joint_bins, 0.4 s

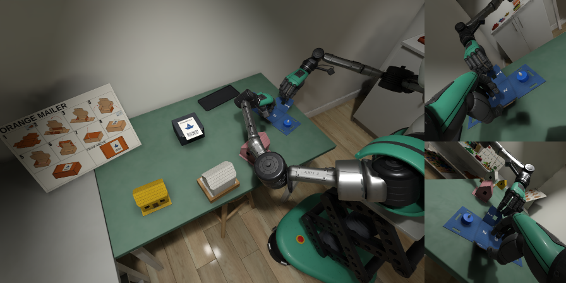R joints 68 31 -57 65 110 -73 -73, 573 -79 81, -1 26 -96, -5 96 26, 27, tips 15 27 124, 21 69 126, 4 69 126, -12 70 122, -28 71 110. L joints 68 37 -61 73 110 -66 -67, 565 85 81, 1 -25 -97, -5 97 -25, 26, tips 14 -29 123, 21 -69 125, 4 -69 125, -12 -70 122, -27 -71 109. Torso joints 224. Base. Camera 95 716 861, 49 -33 -80, -58 -81 -2

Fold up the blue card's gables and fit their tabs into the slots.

130 131 130 133 128 126 133 57 128 127 128 128 128 128 128 128 128 128 128 128 128 128 128 130 131 130 133 128 125 133 59 128 131 129 128 128 128 128 128 128 128 128 128 128 128 128 128 128 128 128
